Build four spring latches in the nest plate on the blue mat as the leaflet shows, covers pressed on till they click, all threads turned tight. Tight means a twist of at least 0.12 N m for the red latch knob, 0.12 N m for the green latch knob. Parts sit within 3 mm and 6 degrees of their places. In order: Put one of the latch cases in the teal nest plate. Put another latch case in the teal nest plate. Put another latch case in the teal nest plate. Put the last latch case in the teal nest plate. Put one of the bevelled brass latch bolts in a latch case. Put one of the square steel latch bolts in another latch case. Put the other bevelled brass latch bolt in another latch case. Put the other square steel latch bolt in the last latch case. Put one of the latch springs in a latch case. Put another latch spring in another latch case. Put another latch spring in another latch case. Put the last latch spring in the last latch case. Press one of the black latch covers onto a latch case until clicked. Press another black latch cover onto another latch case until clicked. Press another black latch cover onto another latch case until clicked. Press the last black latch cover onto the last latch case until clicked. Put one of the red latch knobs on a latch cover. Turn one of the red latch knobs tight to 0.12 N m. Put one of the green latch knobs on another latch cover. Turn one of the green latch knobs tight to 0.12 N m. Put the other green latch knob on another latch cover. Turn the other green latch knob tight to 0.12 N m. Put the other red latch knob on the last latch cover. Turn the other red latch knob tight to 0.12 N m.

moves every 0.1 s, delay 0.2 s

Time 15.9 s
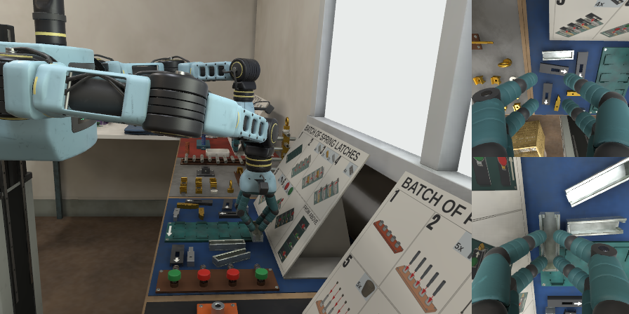C514 R517589459500600500401500489007t519488630i519511630m481511630r481488630e478515397 L507556525500600500511500401029t519523631i519477631m481477631r481523631e447507572

R490506526
R493506517
hold
R498502503
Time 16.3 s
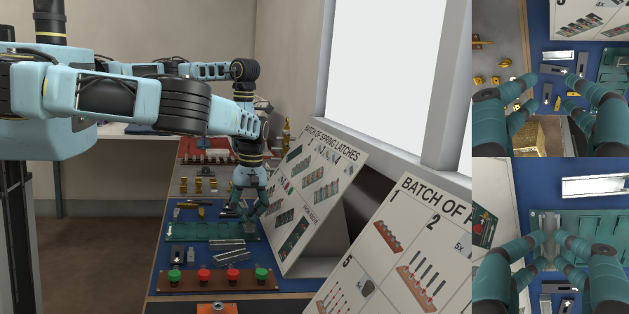C514 R512590474500600500401500489007t519488630i519511630m481511630r481488630e479516408 L507556525500600500511500401029t519523631i519477631m481477631r481523631e447507572

hold
hold
hold
R499502499500501501500
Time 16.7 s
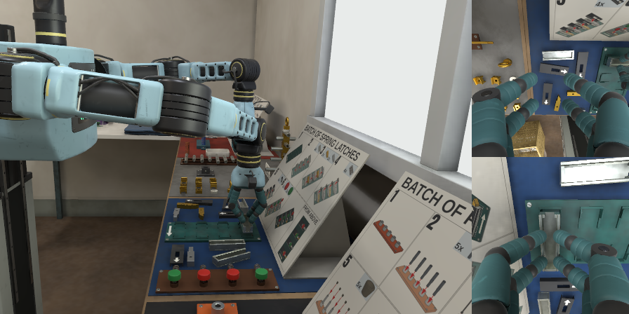C514 R512592477500600500401500489007t519488630i519511630m481511630r481488630e479517410 L507556525500600500511500401029t519523631i519477631m481477631r481523631e446507572

R499504498
R499506498
R499506499
R499505499
R499504499
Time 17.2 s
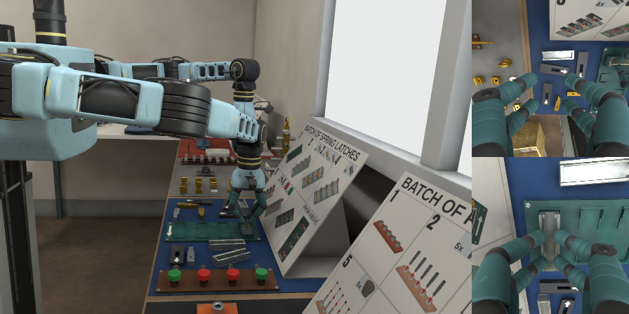C514 R511593476499600500401499490007t519488630i519511630m481511630r481488630e479518410 L507556525500600500511500401029t519523631i519477631m481477631r481523631e446507572

R499503499
hold
R499501499
hold
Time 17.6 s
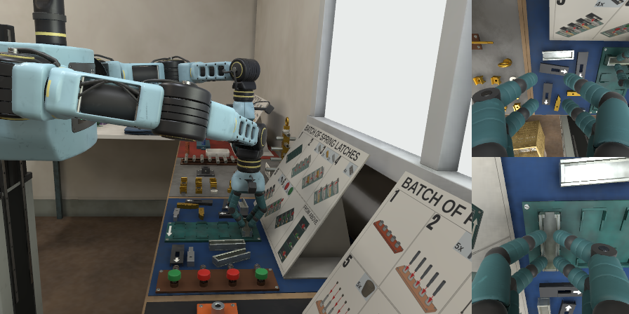C514 R512595476499600500401499490007t519488630i519511630m481511630r481488630e478519410 L507556525500600500511500401029t519523631i519477631m481477631r481523631e446507572

hold
Rt500505498i500491496m500491496r500509496
Rt500498500i500500499m500499499r500501499
Rt500491500i500509500m500508500r500492500
Rt500489501i500512501m500512501r500488501
Rt500488501i500512501m500513501r500487501 L499499499
Rt500495501i500507501r500491501
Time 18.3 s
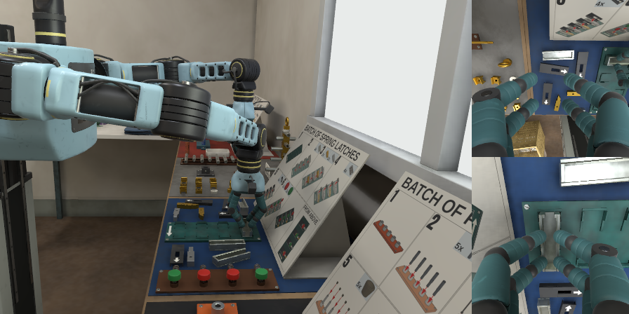C514 R511595476500600500401500490009t519487630i519512630m481512630r481488630e478519410 L507556525500600500511500401029t519523631i519477631m481477631r481523631e447507572

Rm500503500r500497500
hold
hold
hold
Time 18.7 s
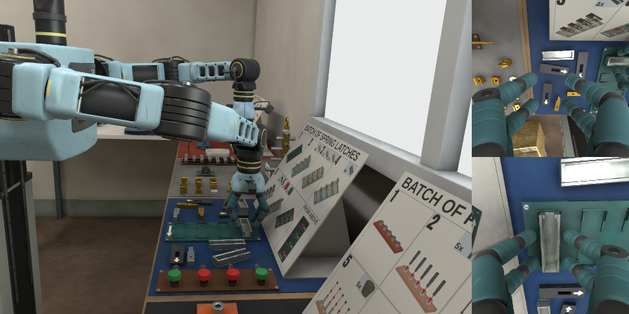C514 R512595476499600500401499490030t519476631i519523631m481523631r481476631e478519410 L507556525500600500511500401029t519523631i519477631m481477631r481523631e446507572

R499497499
R498492497
R497488492500503500500
R495487483500509500500
R493488472500517500500
R492489462500525500500
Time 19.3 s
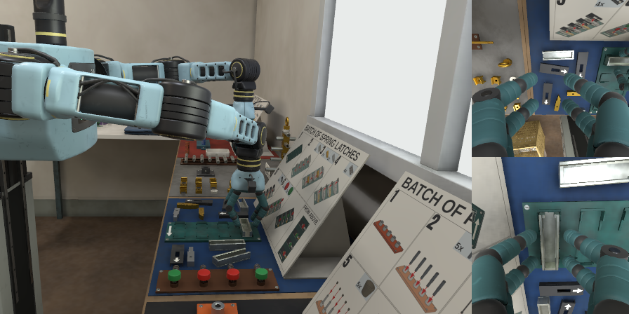C514 R511593476500600500400500490030t519477631i519523631m481523631r481477631e479518409 L507556525500600500511500401029t519523631i519477631m481477631r481523631e446507572

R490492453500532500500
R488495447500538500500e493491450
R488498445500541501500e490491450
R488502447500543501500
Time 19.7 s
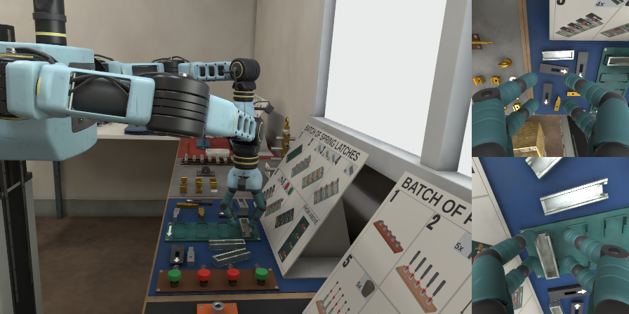C514 R509590467500600500400500510030t519477631i519523631m481523631r481477631e478515397 L507556525500600500511500401029t519523631i519477631m481477631r481523631e446507572

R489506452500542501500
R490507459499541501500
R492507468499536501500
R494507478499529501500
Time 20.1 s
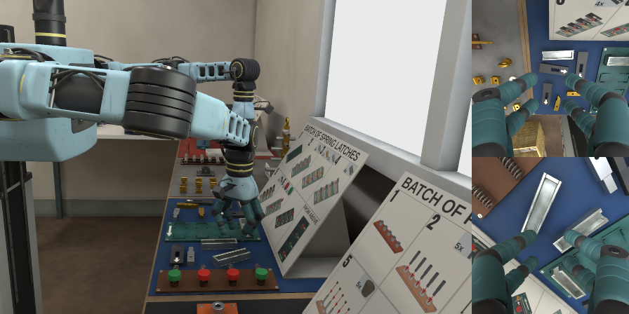C514 R505590448501600501418500558030t519477631i519523631m481523631r481477631e474513381 L507556525500600500511500401029t519523631i519477631m481477631r481523631e446507572

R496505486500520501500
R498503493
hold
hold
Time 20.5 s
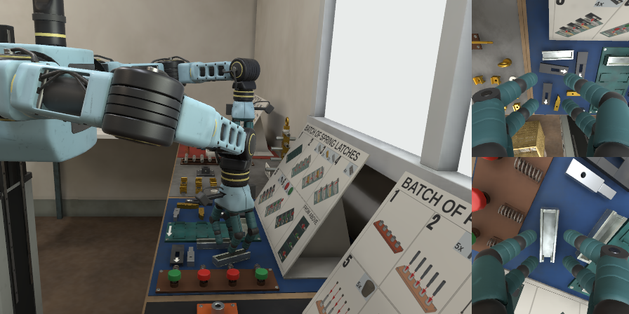C514 R503592440500600500443500582030t519477631i519523631m481523631r481477631e471513374 L507556525500600500511500401029t519523631i519477631m481477631r481523631e447507572

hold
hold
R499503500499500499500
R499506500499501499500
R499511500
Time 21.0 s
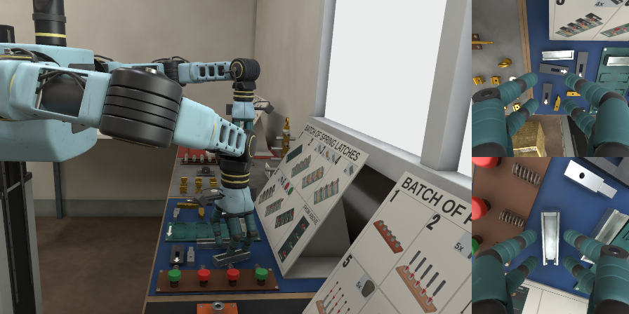C514 R503593439500600500447500585030t519477631i519523631m481523631r481477631e471514374 L507556525500600500511500401029t519523631i519477631m481477631r481523631e447507572

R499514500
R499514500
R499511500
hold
